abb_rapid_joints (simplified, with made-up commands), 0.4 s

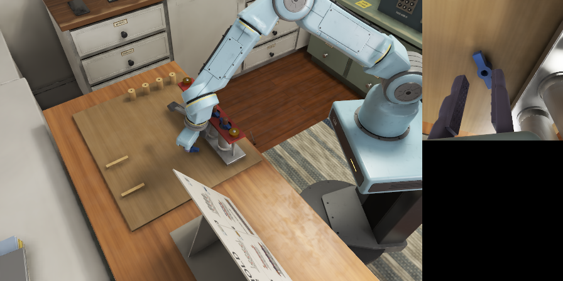R joints 16 55 31 90 -63 48 -121, 661 16 907, 16 -9 -98, -51 -86 0, 28. Torso joints 581. Camera 640 693 1703, -4 -64 -76, -100 7 -2
MoveAbsJ [16.0,54.6,31.5,90.4,-63.0,48.1,-120.9], v10, fine, tool0;
g_MoveTo 28.3;
Set_torso [580.5];

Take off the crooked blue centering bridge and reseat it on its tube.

MoveAbsJ [15.4,55.9,30.5,90.1,-63.5,46.8,-119.3], v40, fine, tool0;
